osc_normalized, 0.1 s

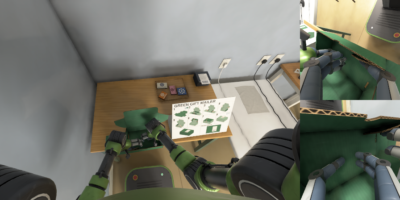R 364 -6 28, -5 48 -87, -4 87 49, 25, tips 0 -21 145, 12 21 146, -12 21 147. L 312 60 76, 8 -61 -79, -25 76 -61, 46, tips 0 32 146, 12 -31 146, -12 -31 147. Base. Camera 95 -5 1023, 51 -5 -86, -10 -99 0

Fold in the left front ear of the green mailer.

[0.000, 0.000, 0.000, 0.000, 0.000, 0.000, 0.14, 0.000, 0.000, 0.000, 0.000, 0.000, 0.000, 0.000, 0.000, 0.000, 0.000, 0.000, 0.000, 0.000, 0.000, 0.000, 0.28, 0.000, 0.000, 0.000, 0.000, 0.000, 0.000, 0.000, 0.000, 0.000, 0.000, 0.000, 0.000]
